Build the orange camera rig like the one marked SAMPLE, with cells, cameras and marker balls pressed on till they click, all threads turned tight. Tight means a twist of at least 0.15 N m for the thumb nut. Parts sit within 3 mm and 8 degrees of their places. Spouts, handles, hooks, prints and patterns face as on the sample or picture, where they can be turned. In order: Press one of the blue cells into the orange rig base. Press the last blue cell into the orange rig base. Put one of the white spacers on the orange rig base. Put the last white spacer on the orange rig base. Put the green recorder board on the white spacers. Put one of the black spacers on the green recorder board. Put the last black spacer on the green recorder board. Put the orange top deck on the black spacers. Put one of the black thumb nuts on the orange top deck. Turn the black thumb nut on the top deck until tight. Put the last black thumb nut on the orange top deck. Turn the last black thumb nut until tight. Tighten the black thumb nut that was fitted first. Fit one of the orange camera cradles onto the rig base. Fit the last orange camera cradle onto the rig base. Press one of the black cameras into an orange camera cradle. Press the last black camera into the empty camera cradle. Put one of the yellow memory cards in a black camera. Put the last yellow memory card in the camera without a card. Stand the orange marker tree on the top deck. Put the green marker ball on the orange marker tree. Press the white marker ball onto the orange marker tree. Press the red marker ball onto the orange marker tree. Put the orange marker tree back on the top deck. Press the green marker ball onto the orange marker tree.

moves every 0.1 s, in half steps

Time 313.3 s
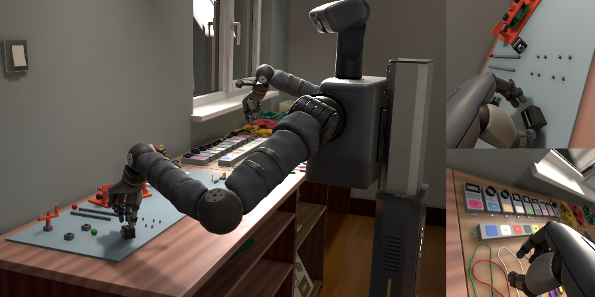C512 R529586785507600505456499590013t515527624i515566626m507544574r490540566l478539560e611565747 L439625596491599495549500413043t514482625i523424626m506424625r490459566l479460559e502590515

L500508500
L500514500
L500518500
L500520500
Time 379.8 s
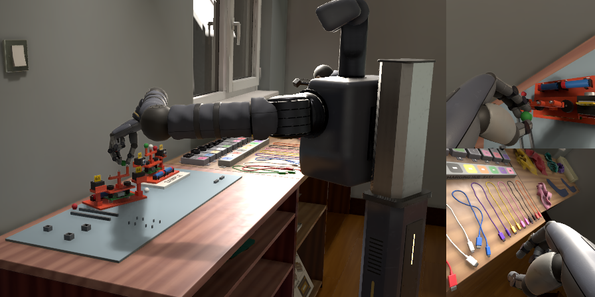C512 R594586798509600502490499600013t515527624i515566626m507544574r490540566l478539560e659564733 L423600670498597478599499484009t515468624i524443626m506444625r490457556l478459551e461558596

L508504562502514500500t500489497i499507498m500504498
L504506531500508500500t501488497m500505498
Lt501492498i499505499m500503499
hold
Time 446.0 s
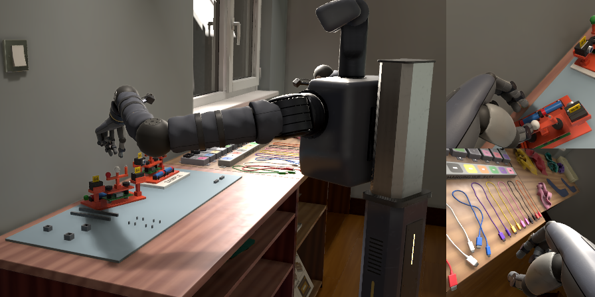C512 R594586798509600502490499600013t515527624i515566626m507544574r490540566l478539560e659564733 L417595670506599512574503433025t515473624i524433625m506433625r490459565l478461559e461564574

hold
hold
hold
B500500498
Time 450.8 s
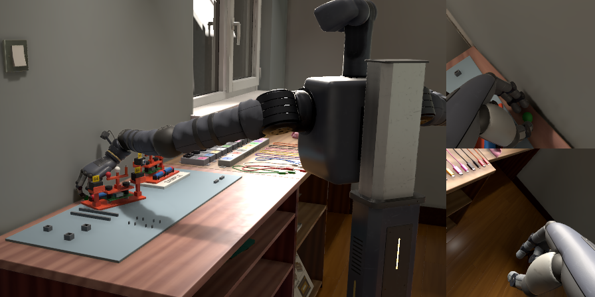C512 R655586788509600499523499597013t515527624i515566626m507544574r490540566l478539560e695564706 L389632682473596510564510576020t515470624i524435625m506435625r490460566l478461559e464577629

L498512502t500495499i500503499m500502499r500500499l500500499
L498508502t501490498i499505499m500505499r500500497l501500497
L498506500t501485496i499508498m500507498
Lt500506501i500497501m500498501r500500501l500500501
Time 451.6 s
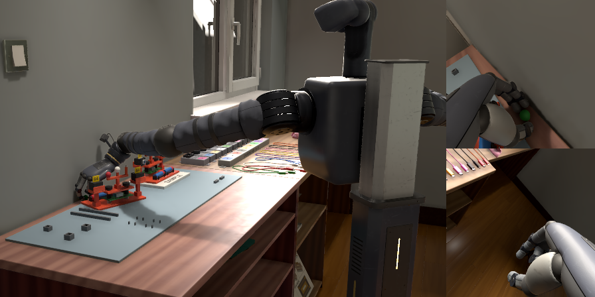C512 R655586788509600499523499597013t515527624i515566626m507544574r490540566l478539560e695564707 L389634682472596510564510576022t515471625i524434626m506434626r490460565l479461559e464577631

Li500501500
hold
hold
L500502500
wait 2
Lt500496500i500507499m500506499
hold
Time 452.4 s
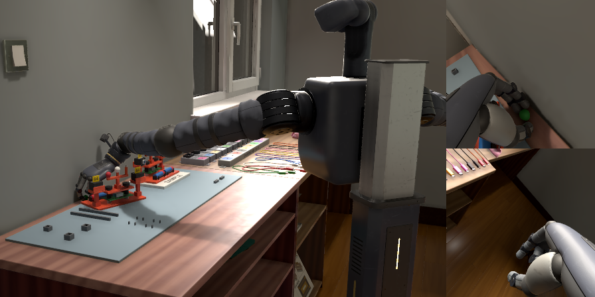C512 R655586788509600499523499597013t515527624i515566626m507544574r490540566l478539560e695564707 L389634682473596510564510576021t515472624i524436626m506435626r490460566l478461559e464577631

Lt500496500i500506500m500506500
Lt500496500i500504500m500504500
Lt500496500i500504500m500504500
Lt500501500i500506500m500501500
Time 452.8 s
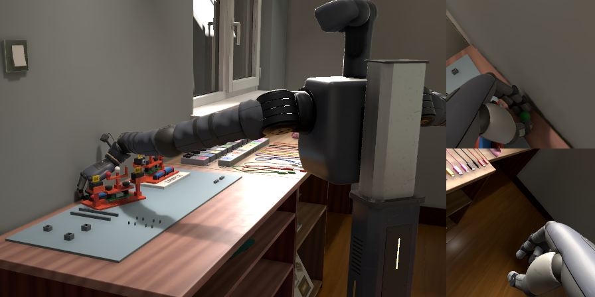C512 R655586788509600499523499597013t515527624i515566626m507544574r490540566l478539560e695564706 L389634682473596510564510576011t515468625i524443626m506442626r490460566l478461559e464577631

Lt500497499i499502499m500501499
Lt500492497i499503498m500503498r500500498l501500499
Lt501486496i498503498m500505498r500500497l501500497
Lt501488496
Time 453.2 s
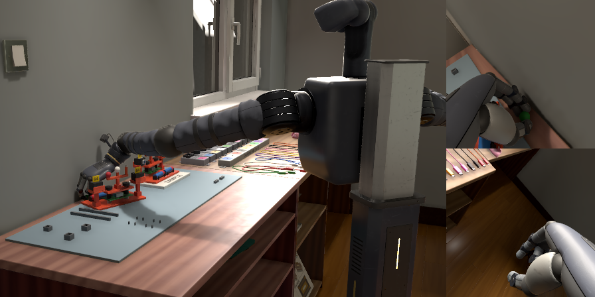C512 R655586788509600499523499597013t515527624i515566626m507544574r490540566l478539560e695564707 L389635682473596510564510576009t515467624i524443625m506442625r490460564l479461557e464577631

Lt501489497i499505498r500500497l501500497
Lt500492498i499505498r500500497l501500498
Lt500494499i499504499m500504499l500500498
Lr500500497l500500498
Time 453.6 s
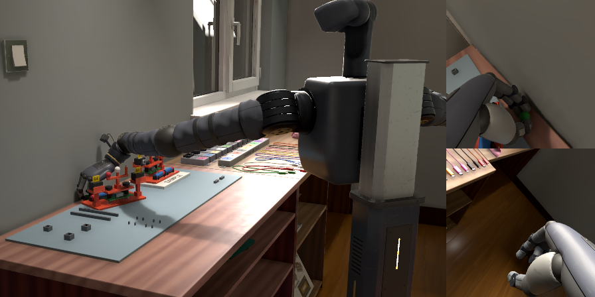C512 R655586788509600499523499597013t515527624i515566626m507544574r490540566l478539560e695564707 L389634682472596510564510576010t515467624i524443625m507442625r491460561l479461555e464577631

Ll500500498
L500498500t501491497i499505498m499504498r500499497l500499498
L500492498t500493498i500504499m499503498
L502480498500502500500l500499499
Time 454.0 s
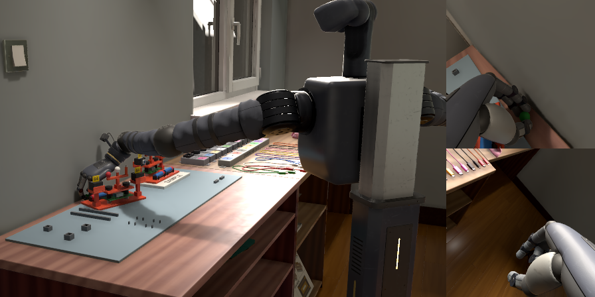C512 R655586788509600499523499597013t515527624i515566626m507544574r490540566l478539560e695564707 L389634682473596510564510576010t515467624i524443625m506442625r491459558l479460553e464577630

L506464497500504500500r499499499l500499499
L511450495500510500500
L515438492500520500500
L519434490500530500500r500498499
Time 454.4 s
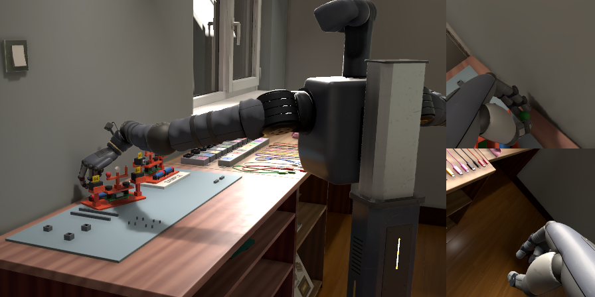C512 R655586788509600499523499597013t515527624i515566626m507544574r490540566l478539560e695564707 L392622681474596513572511568010t515467624i524443626m506442625r490459557l478459552e460574622

L522432489500540500500
L524434489500550500500t501491497i499504498m500504498l500499499
L523438493500560498500t501490497i498505498m500505498
L521446497500568498500
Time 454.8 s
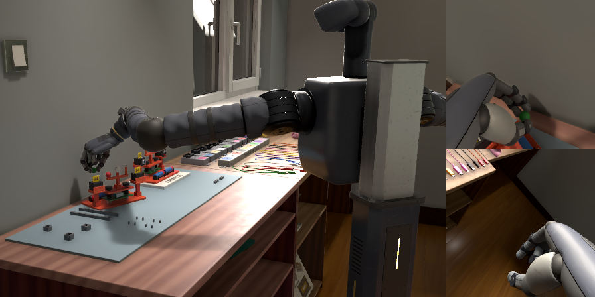C512 R655586788509600499523499597013t515527624i515566626m507544574r490540566l478539560e695564707 L396610679479596521590511541009t515467624i524443625m506442625r490457556l478458551e456567603

L516452500500576498500
L516456502500580498500t501491497m500504498
L516458504500582498500t501490497m500505498
L518462504500582498500
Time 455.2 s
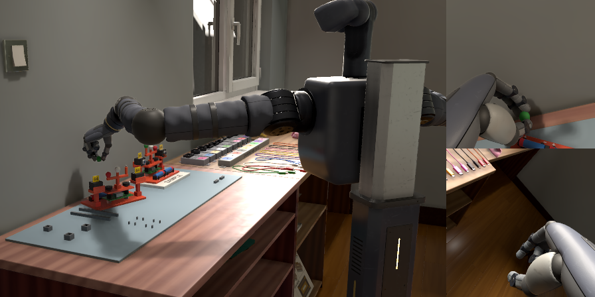C512 R655586788509600499523499597013t515527624i515566626m507544574r490540566l478539560e695564707 L401599680497596528597510478009t515467624i523443625m506442625r490457556l478458551e456559587

L520470503500582498500t500490497
L526480499502580498500
L531490496502578498500
L535498494502578500500
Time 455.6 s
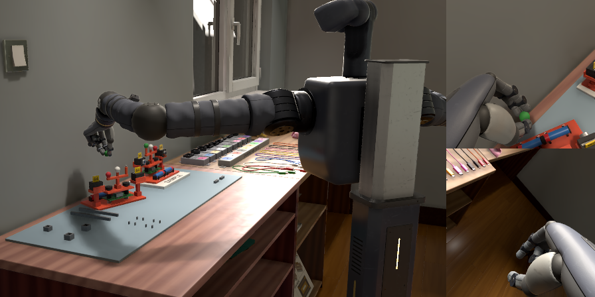C512 R655586788509600499523499597013t515527624i515566626m507544574r490540566l478539560e695564707 L407596679511596525574509433009t515467624i523443625m506442625r490457556l478458551e458555580

L539502495502580500500
L543506494500582498500e493510525
L545506496500584498500
L543506497502578500500
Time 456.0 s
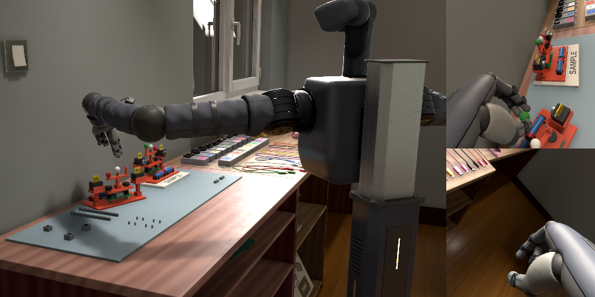C512 R655586788509600499523499597013t515527624i515566626m507544574r490540566l478539560e695564706 L418597678525596514517510402009t515467624i523443625m506442625r490457556l478458551e457557584

L537514497500568500500
L529518496500552500500
L518522498500534500500t500491497m500504498
L508518499500516500500t500494499i500504499m500503499
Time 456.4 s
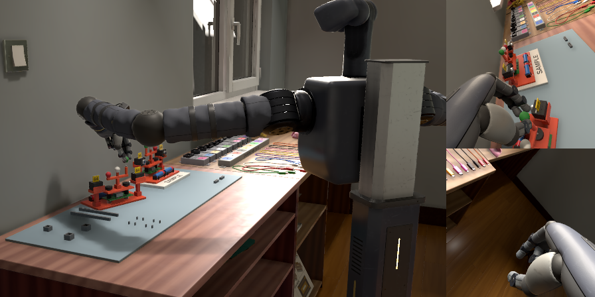C512 R655586788509600499523499597013t515527624i515566626m507544574r490540566l478539560e695564706 L423601677528596505484510402009t515467624i523443625m506442625r490457556l478458551e456561593

L502510498
L502502498498502500500
L500500500t500493498i499503499
L500500502500500500500
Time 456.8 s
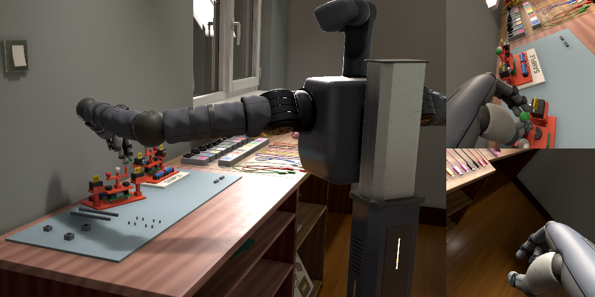C512 R655586788509600499523499597013t515527624i515566626m507544574r490540566l478539560e695564706 L423601677528596504482509402010t515467624i524443626m506442625r490457556l478458551e456562594

L498502500498500498500
L496502499491500493500
L496504501485500490500
L496506501483500490500
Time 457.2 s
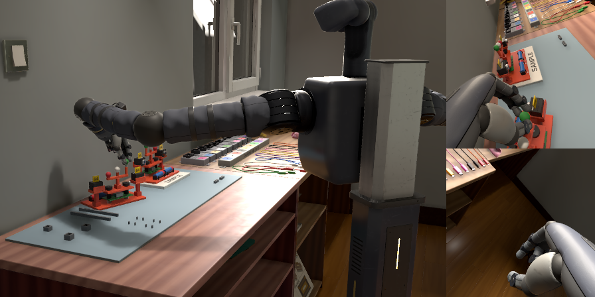C512 R655586788509600499523499597013t515527624i515566626m507544574r490540566l478539560e695564706 L423602676533594497483503402010t515467624i524443626m506442625r490457556l478458551e455563599

L498504502487500492500
hold
hold
L500500498
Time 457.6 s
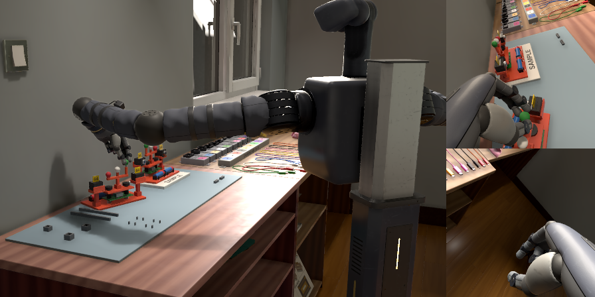C512 R655586788509600499523499597013t515527624i515566626m507544574r490540566l478539560e695564706 L423602676536593493482500402010t515467624i524443626m506442625r490457556l478458551e455563603

hold
hold
L502500498
L502502496
hold
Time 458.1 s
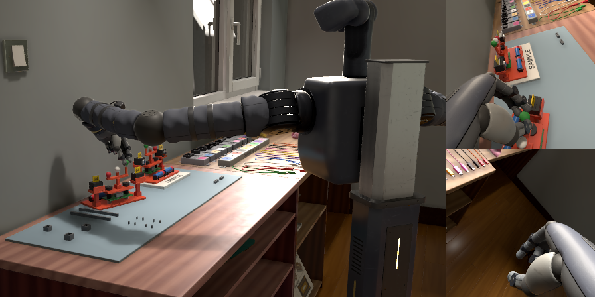C512 R655586788509600499523499597013t515527624i515566626m507544574r490540566l478539560e695564706 L423602676536593493482500402010t515467624i524443626m506442625r490457556l478458551e455563603

L500504500
L500504500
L500506500
L500506500
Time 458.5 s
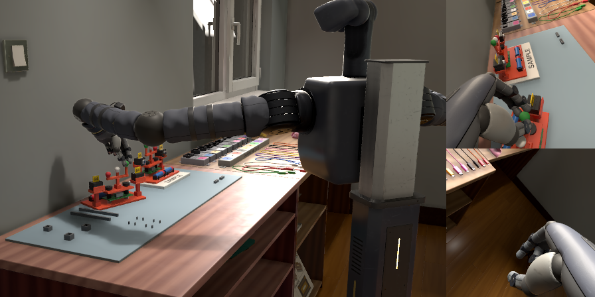C512 R655586788509600499523499597013t515527624i515566626m507544574r490540566l478539560e695564706 L423603676536593493482500402010t515467624i524443626m506442625r490457556l478458551e455563603

hold
hold
hold
Lt501496499i500502499m500502499
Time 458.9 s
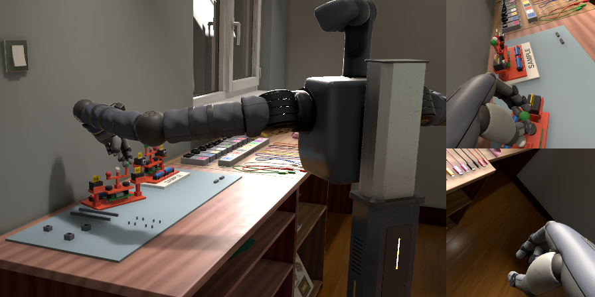C512 R655586788509600499523499597013t515527624i515566626m507544574r490540566l478539560e695564706 L423604676536593494482500402010t515467624i524443626m506442625r490457556l478458551e455563603

L500500500t500499500i500501500m500501500
Lt500501500i500499500m500499500
Lt500503500i500497500m500497500
L500496500t500504500i500496500m500496500
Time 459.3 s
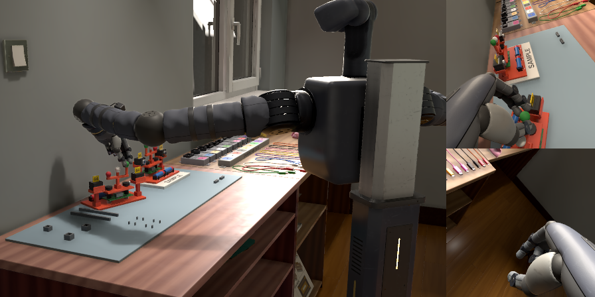C512 R655586788509600499523499597013t515527624i515566626m507544574r490540566l478539560e695564706 L423604676536593493482500402013t515469624i524441626m506440625r490457556l478458551e455563603

L500490500t500507500i500490500m500492500r500501502l500501501
L500480498502502500500t500514500i500484500m500485500r500503503l500502504
L498474498504506502500t500518500i500480500m500481500r500502506l501503504
L497474494509516507500t500513500r500501505l501501505
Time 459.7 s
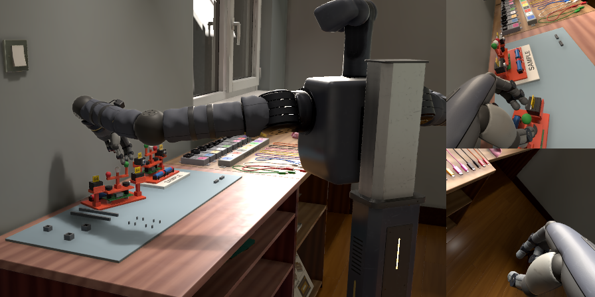C512 R655586788509600499523499597013t515527624i515566626m507544574r490540566l478539560e695564706 L423601676535593494481500402035t515478625i524429626m506429625r490459558l478460553e455562603

L493480491517528512500m500492500
L490488485524538517500r500500502l500500503
L488498482528542518500r500500502
L487508478532544516500r500500502l500500502
